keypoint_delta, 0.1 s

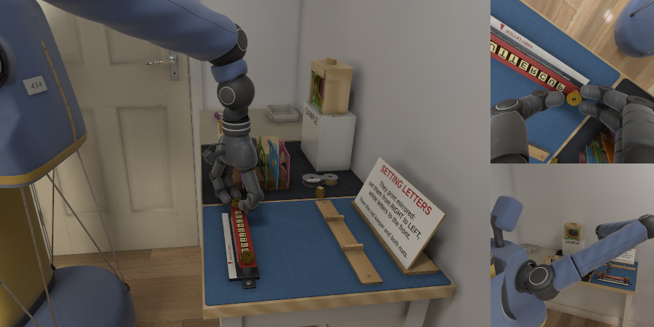R -17 439 742, 1 100 0, -59 0 81, 24, tips 0 -24 159, 15 22 160, -15 22 160. Base. Camera 481, 0 41 91, 100 0 0

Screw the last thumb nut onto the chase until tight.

R502500501507500517490500484t500500500i500500500m500501500 B500500500
